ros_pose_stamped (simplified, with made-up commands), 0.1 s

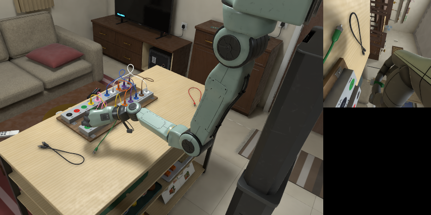R 699 32 117, 88 -16 -46, 23 97 11, 0, tips 23 41 128, 25 67 131, 8 54 76, -13 52 67. Base. Camera -118 680 931, 43 -69 -58, -81 -58 9
pose: {position: {x: 0.6986, y: 0.0325, z: 0.1168}, orientation: {x: 0.128, y: 0.844, z: -0.013, w: 0.521}}
gripper: {position: 0.0000}
thumb: {thumb_x: 0.0233, thumb_y: 0.0410, thumb_z: 0.1284}
index: {index_x: 0.0250, index_y: 0.0666, index_z: 0.1307}
middle: {middle_x: 0.0079, middle_y: 0.0537, middle_z: 0.0759}
ring: {ring_x: -0.0134, ring_y: 0.0517, ring_z: 0.0668}
base: {forward: 0.0000, left: 0.0000, turn_left: 0.000}

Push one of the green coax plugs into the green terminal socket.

pose: {position: {x: 0.7055, y: 0.0303, z: 0.1019}, orientation: {x: 0.154, y: 0.836, z: -0.037, w: 0.526}}
thumb: {thumb_x: 0.0236, thumb_y: 0.0462, thumb_z: 0.1258}
index: {index_x: 0.0254, index_y: 0.0622, index_z: 0.1285}
middle: {middle_x: 0.0079, middle_y: 0.0535, middle_z: 0.0758}
ring: {ring_x: -0.0135, ring_y: 0.0517, ring_z: 0.0667}
base: {forward: -0.0001, left: 0.0000, turn_left: 0.000}
